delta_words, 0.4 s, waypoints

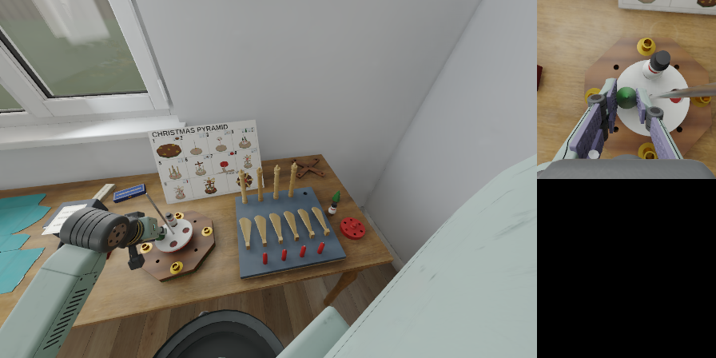R -347 500 292, -16 86 48, 95 0 31, 24. Base. Head -35 43. Camera 598, 0 68 73, 100 0 0

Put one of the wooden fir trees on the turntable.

R down 1 open 10
